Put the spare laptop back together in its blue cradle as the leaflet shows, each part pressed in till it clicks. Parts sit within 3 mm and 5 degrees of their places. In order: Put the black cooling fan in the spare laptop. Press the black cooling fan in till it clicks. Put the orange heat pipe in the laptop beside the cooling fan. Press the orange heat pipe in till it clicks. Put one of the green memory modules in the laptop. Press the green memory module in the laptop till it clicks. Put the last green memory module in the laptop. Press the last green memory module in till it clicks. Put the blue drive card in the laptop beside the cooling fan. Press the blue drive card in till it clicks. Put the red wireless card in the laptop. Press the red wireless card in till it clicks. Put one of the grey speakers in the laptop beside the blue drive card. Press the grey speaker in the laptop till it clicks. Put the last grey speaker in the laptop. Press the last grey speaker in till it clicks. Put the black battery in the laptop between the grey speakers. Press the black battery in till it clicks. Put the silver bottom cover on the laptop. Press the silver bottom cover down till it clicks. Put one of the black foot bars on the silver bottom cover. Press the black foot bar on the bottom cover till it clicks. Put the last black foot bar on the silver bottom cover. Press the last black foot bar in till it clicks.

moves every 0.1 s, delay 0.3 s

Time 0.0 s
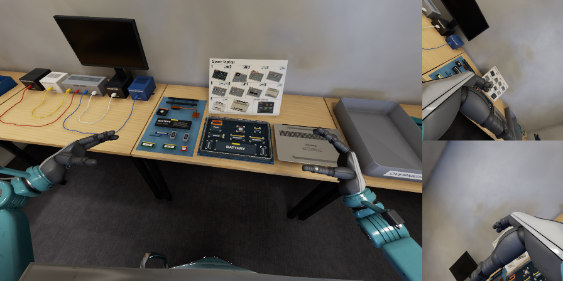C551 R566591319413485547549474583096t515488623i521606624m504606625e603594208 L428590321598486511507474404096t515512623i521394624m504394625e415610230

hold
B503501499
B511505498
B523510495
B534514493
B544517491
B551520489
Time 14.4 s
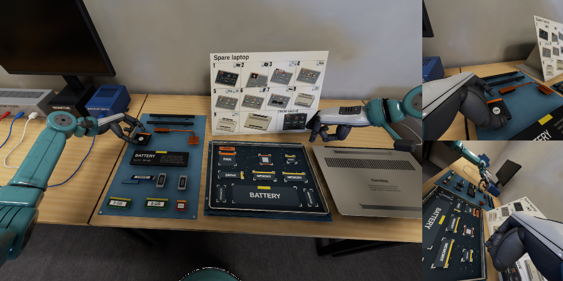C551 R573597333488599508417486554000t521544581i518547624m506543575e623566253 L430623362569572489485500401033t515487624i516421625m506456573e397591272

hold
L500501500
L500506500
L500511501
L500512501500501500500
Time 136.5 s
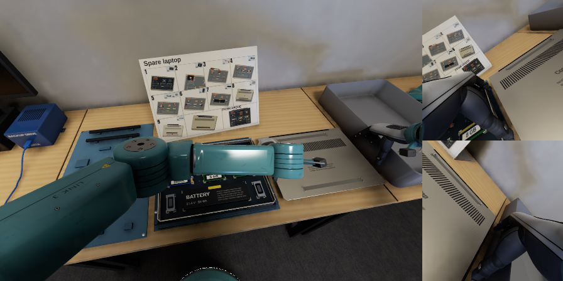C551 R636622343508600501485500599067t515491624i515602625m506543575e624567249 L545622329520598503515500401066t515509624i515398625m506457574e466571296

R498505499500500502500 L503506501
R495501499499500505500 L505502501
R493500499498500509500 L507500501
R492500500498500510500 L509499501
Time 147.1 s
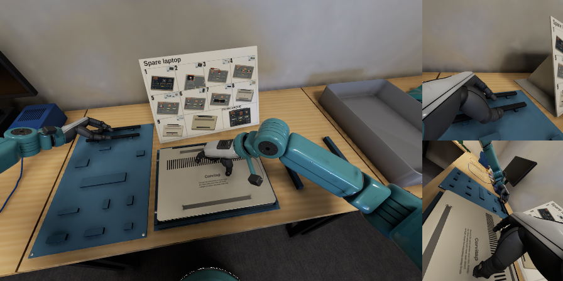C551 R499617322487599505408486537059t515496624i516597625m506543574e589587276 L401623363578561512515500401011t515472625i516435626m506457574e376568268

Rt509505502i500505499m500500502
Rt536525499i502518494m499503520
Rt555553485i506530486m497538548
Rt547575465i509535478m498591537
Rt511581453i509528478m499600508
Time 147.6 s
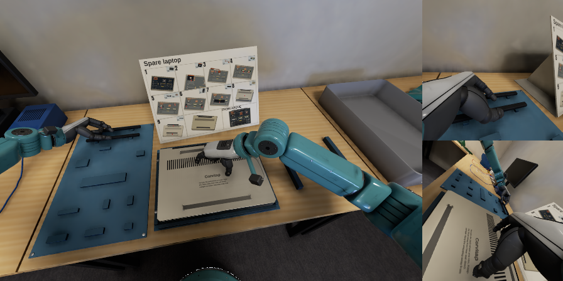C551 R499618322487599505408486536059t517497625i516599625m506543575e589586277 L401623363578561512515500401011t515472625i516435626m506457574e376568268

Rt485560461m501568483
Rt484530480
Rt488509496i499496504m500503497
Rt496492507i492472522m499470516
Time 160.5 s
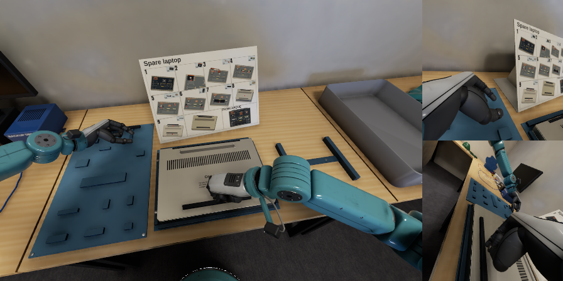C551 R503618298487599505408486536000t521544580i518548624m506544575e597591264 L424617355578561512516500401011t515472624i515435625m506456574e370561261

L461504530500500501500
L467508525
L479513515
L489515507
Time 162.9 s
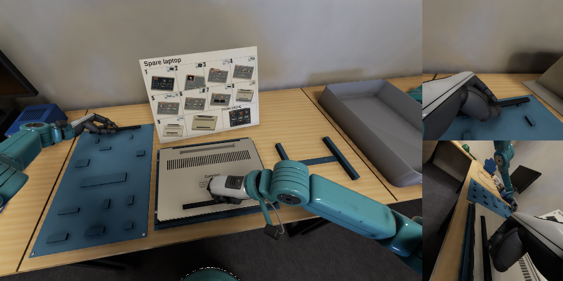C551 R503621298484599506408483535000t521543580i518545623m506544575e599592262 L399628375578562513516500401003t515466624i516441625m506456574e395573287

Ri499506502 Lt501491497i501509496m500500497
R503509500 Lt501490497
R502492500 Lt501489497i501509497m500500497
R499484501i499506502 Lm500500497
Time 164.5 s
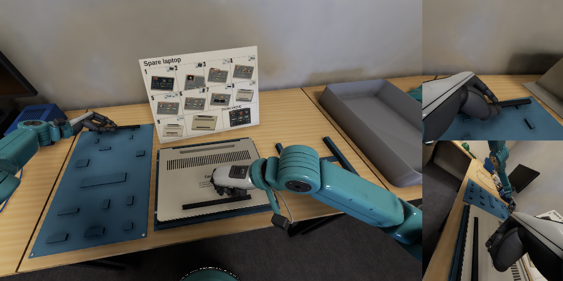C551 R506613301487599505408486536000t521544580i517548624m506544575e599588266 L399626375578562512516500401000t515465624i517443626m506456563e392573285

R538498537 L542487487
R540497539 L549493485
R541497539 L553498484
R541497539 L553499485e493488497
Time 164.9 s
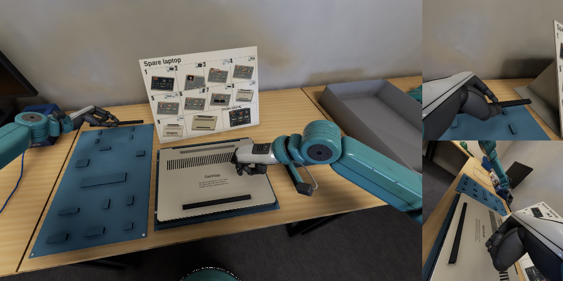C551 R522611316487599505408486536000t521544580i517548624m506544575e607580266 L408617372577562513516500401000t515465624i517443626m506456563e381569275

R535498534 L549499487
R529498528 L543500488
R523498522 L537500489e501482513
R515499515 L527499492e501484511
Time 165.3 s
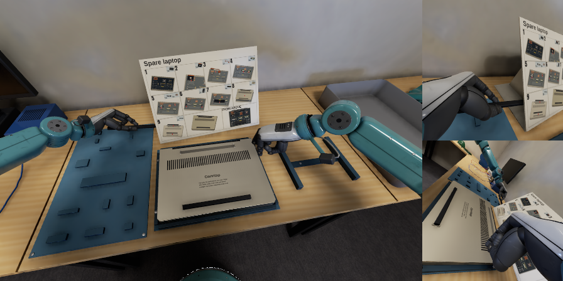C551 R539609332487599505408486536000t521544580i517548624m506544575e611575267 L429616365577562513516500401000t515465624i517443626m506456563e376565270

R508500508 L521499493e502494507
R504500505 L518501494t502490497m500499499e502509498
R504499504 L516500494e503518494
R505500504 L515500495
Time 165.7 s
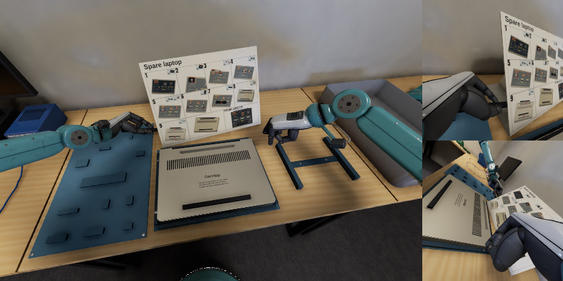C551 R547609340487599505408486536000t521544580i517548624m506544575e610573269 L442616361578562513516501401000t515465624i516443626m506456563e376558274

R505500504 L515501495
R504500504 L517501495
R503500503 L528501491
L544501486
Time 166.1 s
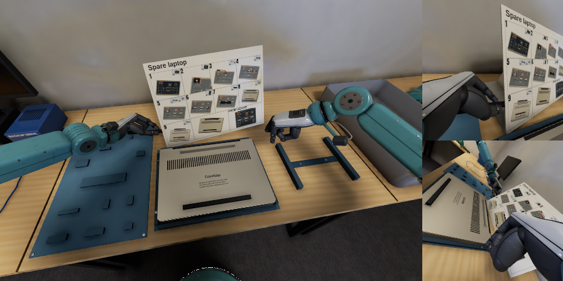C551 R549609342487599505408486536000t521544580i517548624m506544575e610572270 L449616360578562513516500401001t516464624i516442626m506455562e377563273

L552501484
L553501484
L553501484
L553501484
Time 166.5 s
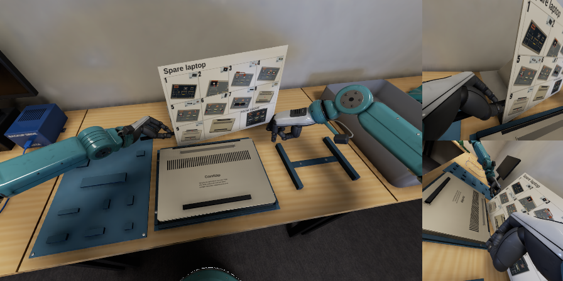C551 R550609343487599505408486536000t521544580i517548624m506544575e610572270 L462616355578562513516500401001t517464624i516442626m507455562e380573271

L547502486
L540503488500500500500e527521504
L529509490499500500500t498491496e520515502
L517513493e513510499
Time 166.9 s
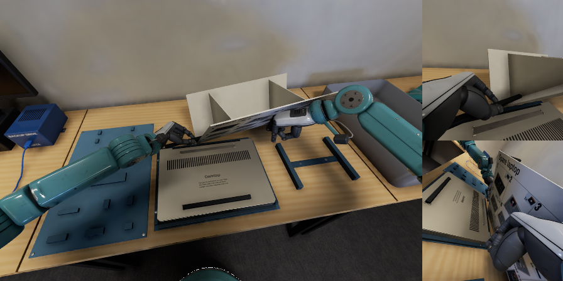C551 R550609343487599505408486536000t521544580i517548624m506544575e609572270 L483616349578562513516501401001t518465624i516442626m507455562e392587272

L507512496
Lt496494499
Lt493496499i502514495
hold
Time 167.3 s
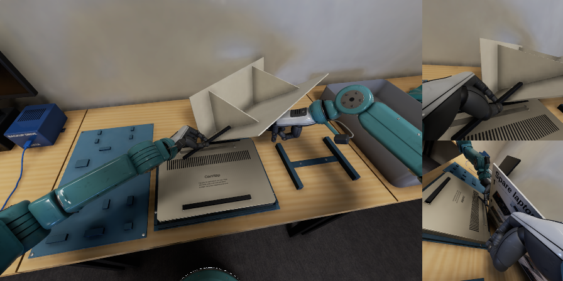C551 R550609343487599505408486536000t521544580i517548624m506544575e610572270 L493618346578561514517501401000t520462623i516440626m507455562e401593272

hold
L500504497
L500502497t492496499
L499500496
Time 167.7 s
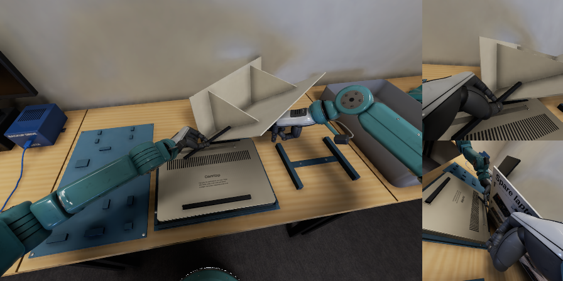C551 R550609343487599505408486536000t521544580i517548624m506544575e610572270 L493618346578561514517501401000t521461623i515439626m507455562e401593272

L498498495
L497496494
L496495494
L495496495t495492497i502512496
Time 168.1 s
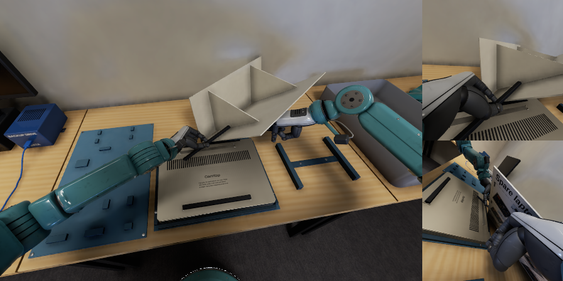C551 R550609343487599505408486536000t521544580i517548624m506544575e610572270 L493617346578561514517500401001t518463624i516440626m507455562e401593272

L496497496
L498498498
L499499499t499490497
hold
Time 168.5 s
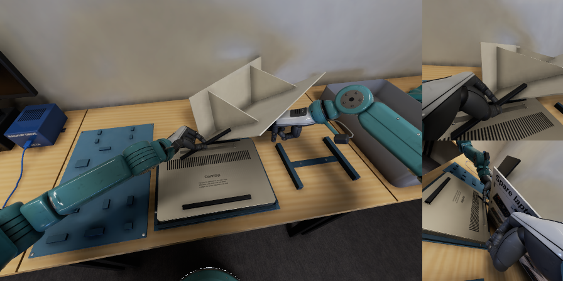C551 R550608343487599505408486536000t521544580i517548624m506544575e610572270 L491615343578562513517500401002t515466624i516443625m507455562e399592271

hold
L496497496
L491493491
L485492485
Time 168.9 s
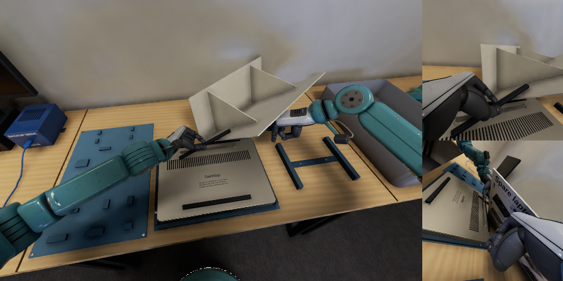C551 R550608343487599505408486536000t521544580i517548624m506544575e610572270 L491615343578562513516500401002t514466624i516443625m507455562e398592271

L481494482
L479497480
L479499480
L478499480t501489496i502509497e477486482
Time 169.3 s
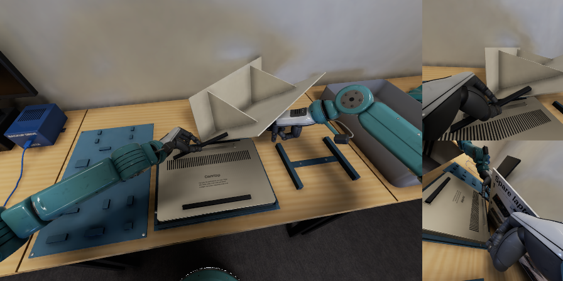C551 R550608343487599505408486536000t521544580i517548624m506544575e610572270 L486612339578562513517500401001t514466624i516443625m507455562e394590268

L479499481e478484482
L481499483e481486483
L485500486t504490497e486489486
L492500492e492493492
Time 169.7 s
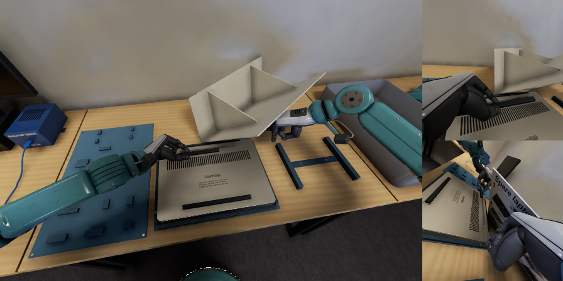C551 R550608343487599505408486536000t521544580i517548624m506544575e610572270 L477611330578562513516500401001t512465624i517443625m507455562e384586260

L497500498e497497498
Le500499500
hold
L501500501
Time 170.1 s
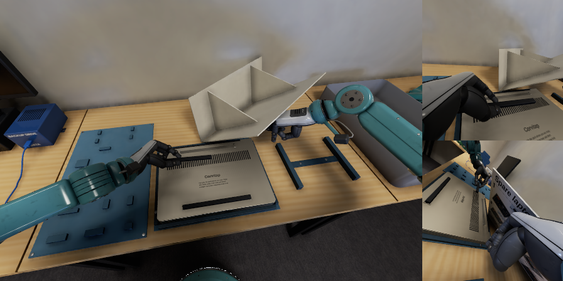C551 R550608343487599505408486536000t521544580i517548624m506544575e610572270 L472611326578562513516500401001t513465624i517443625m507455562e378581255

L505503504499498502500
L510506508498496504500t504490497
L516510512497495505500
L519512515497495505500
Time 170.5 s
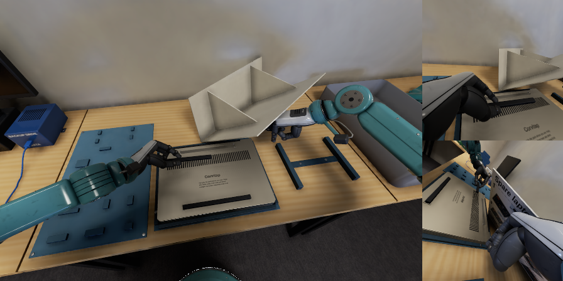C551 R550609343487599505408486536000t521544580i517548624m506544575e610572271 L472612326577562513517500401001t513465624i517443625m507455562e378581255

L522511516497496505500
L524509516497496505500
L526508515497496504500e532514522
L526506516498497503500
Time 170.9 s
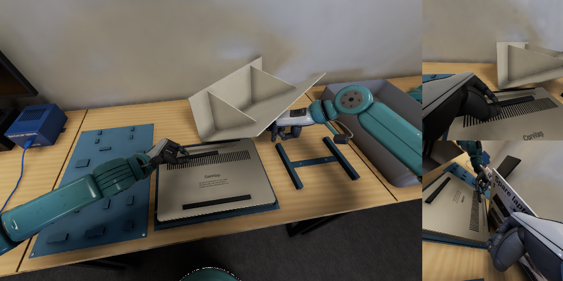C551 R550609343487599505408486536000t521544580i517548624m506544575e609572270 L479616331572568515523497403001t514465624i517443625m507455562e387589260

L522505518499498502500t504490497i500509497
L518504520
L511504519
L505502516
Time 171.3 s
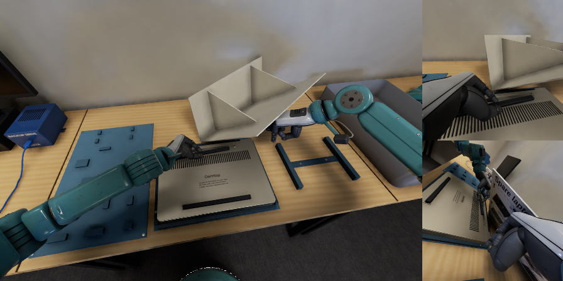C551 R550609343487599505408486536000t521544580i517548624m506544575e609572270 L489619338568572516528495404001t514465624i517443625m507455562e400595269

L501500509
hold
L500500500
hold
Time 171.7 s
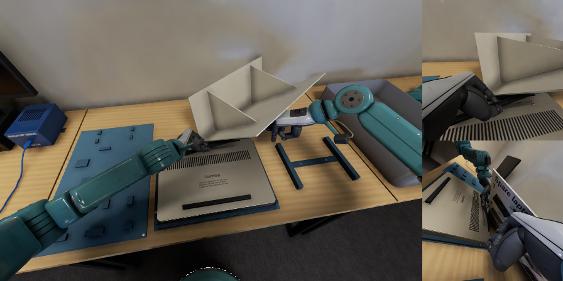C551 R550609343487599505408486536000t521544580i517548624m506544575e610572270 L494621345567572516528495404001t517465624i516443625m507455562e407596274

hold
L500501500502503500500
L500501500503506501500
L499501501503507501500
L499501501504507500500
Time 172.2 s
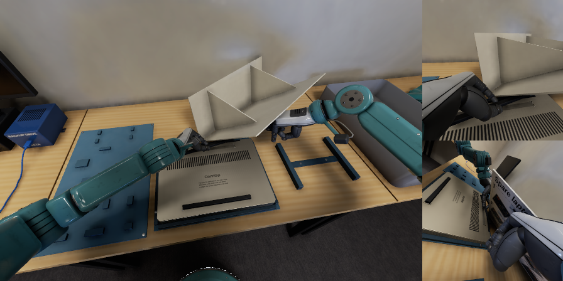C551 R550609343487599505408486536000t521544580i517548624m506544575e610572270 L494620346567572516528495404001t517465624i516443625m507455562e407596274

L500501501504508500500
L500501501503508501500
L500500501503508501500t501490497
L500501500503507500500
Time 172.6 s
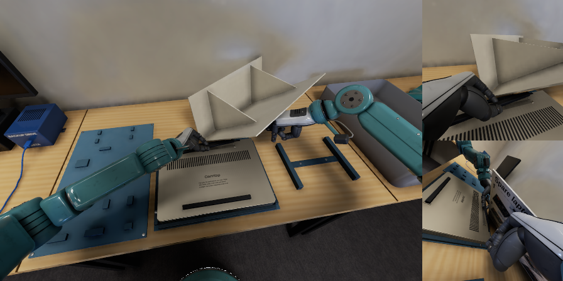C551 R550609343487599505408486536000t521544580i517548624m506544575e610572270 L494621346568572513518501402001t517465624i516443625m507455562e405594274

L500501500502504500500
hold
hold
hold
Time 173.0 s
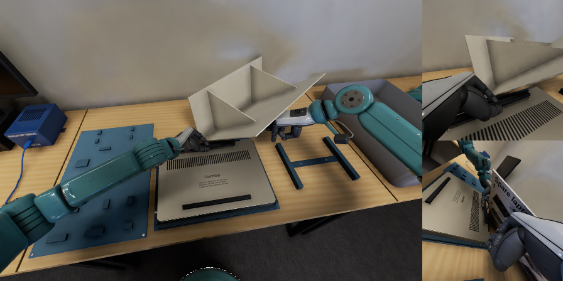C551 R550609343487599505408486536000t521544580i517548624m506544575e610572270 L494622346569572509508505400001t516465624i516443625m507455562e402592275

L500500500500499501500
L500502500
L500504500
L500504500
hold
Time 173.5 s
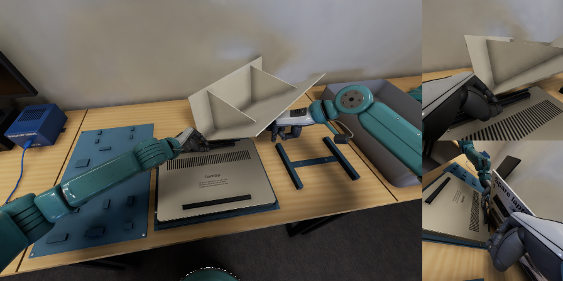C551 R550609343487599505408486536000t521544580i517548624m506544575e610572270 L494622346568573509508505400001t516465624i516443625m507455562e402592275

hold
L500498499e498497502
L500495499
L500495500
hold
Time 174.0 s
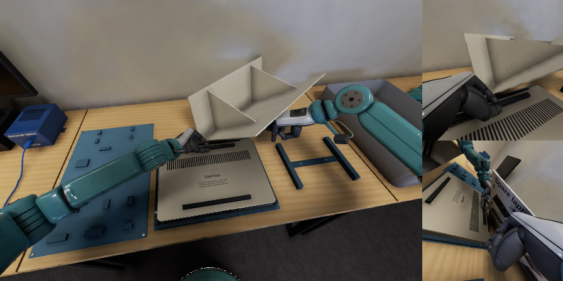C551 R550609343487599505408486536000t521544580i517548624m506544575e609572270 L494623346568573510508505400001t516465624i516443625m507455562e403592275

Lt500490497
hold
hold
L500500500500499500500
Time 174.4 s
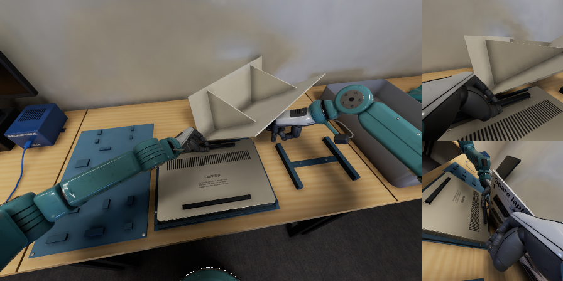C551 R550609343487599505408486536000t521544580i517548624m506544575e609572270 L494622346568573509508505400001t516465624i516443625m507455562e402591276

L499501500
L500503500500499500500
L500504501
L500503500
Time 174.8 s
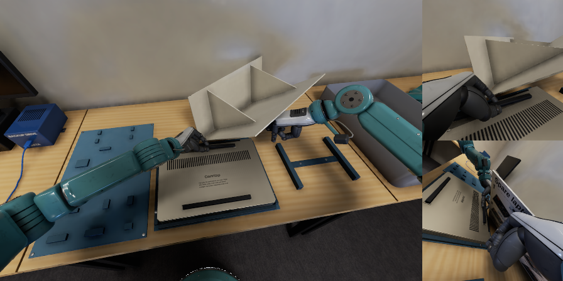C551 R550609343487599505408486536000t521544580i517548624m506544575e609572270 L494622346568573510509505401001t515465624i516443625m507455562e402591276

L499502500
hold
hold
L500498500
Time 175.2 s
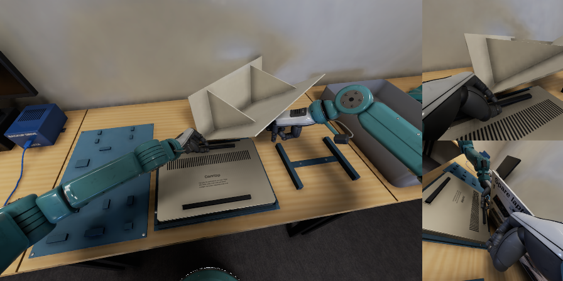C551 R550609343487599505408486536000t521544580i517548624m506544575e609572270 L494623346568573510510505401001t515465624i516443625m507455562e403592275

L500495500
L500495500
L500497500
hold
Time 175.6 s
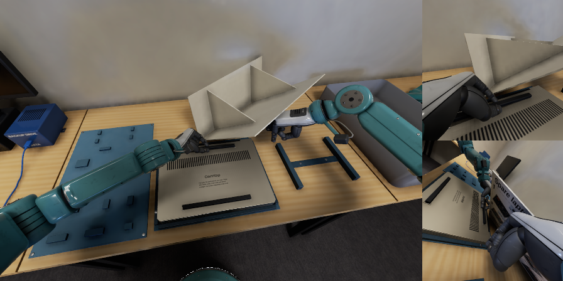C551 R550609343487599505408486536000t521544580i517548624m506544575e609572270 L494623346568573510510505401001t515465624i516442625m507455562e403592275

hold
L501501500500498499500
L501502499500495498500
L501503499
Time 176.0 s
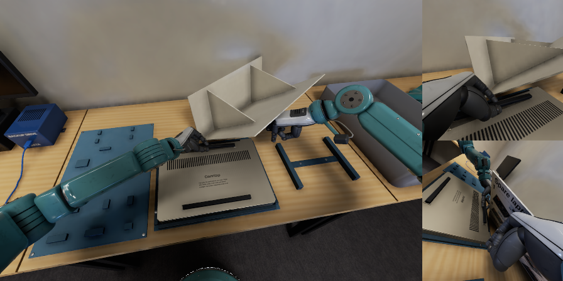C551 R550609343487599505408486536000t521544580i517548624m506544575e609572270 L493621346568573510510505401001t515465624i516442625m507455562e402592275

L500504500
L500503501
L500502500
hold
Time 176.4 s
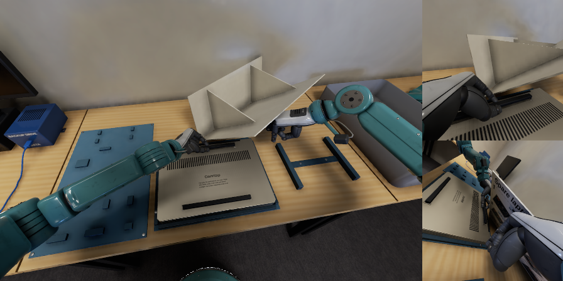C551 R550609343487599505408486536000t521544580i517548624m506544575e609572270 L494622346568572513514505401001t515465624i516442625m507455562e404594274

hold
Lt501495499i501505499
Lt499500500i500501500
Lt500501500i500499500
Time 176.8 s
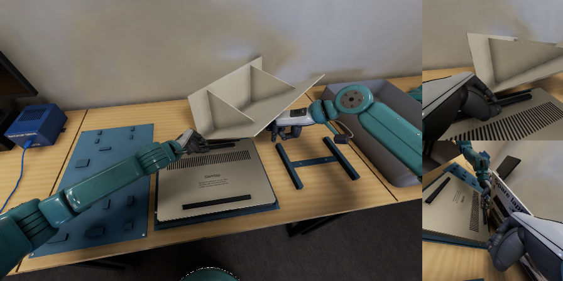C551 R550609343487599505408486536000t521544580i517548624m506544575e610572270 L494623346568572513514505401001t515464624i516442625m507455562e404594274

Lt500502500i500499499
Lt500503500i500498499
Lt500504500i500498500
Lt499508500i499493500m500501504
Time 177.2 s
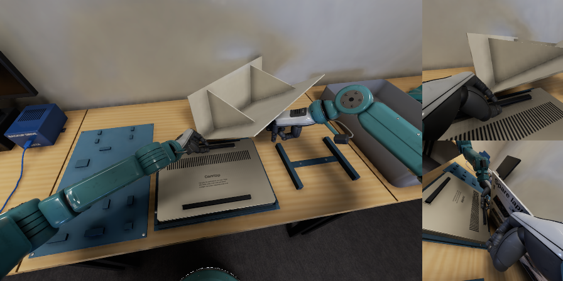C551 R550609343487599505408486536000t521544580i517548624m506544575e609572270 L494623346568572513514505401002t515465624i516440626m507455562e404594274

Lt499509500i499495500
Lt499509501m500501508
Lt499508501i500499500m500500504
hold
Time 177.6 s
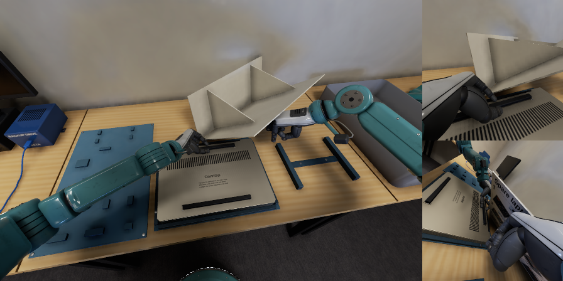C551 R550609343487599505408486536000t521544580i517548624m506544575e609572270 L494623346568572513514505401008t516469623i515436625m507456564e404594274

Lm500500502
hold
hold
Lt498502501m500500502
Lm500500502
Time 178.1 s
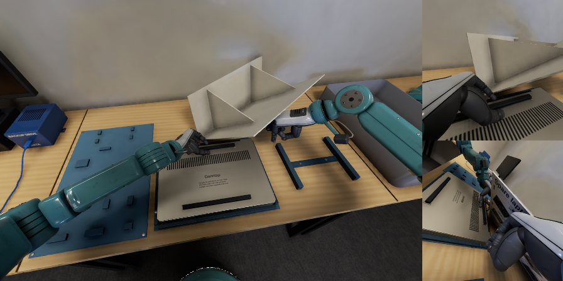C551 R550609343487599505408486536000t521544580i517548624m506544575e609572270 L494623346568572513514505401015t516475624i515434625m507457570e404594274

Lm500500502
Lt498501501m499500502
hold
L501499499t498503500i500499500
L501495498t497503500
L499491496t498507499i500495500
L496488493501500500500t500505499i500493500
L495487488503498501500
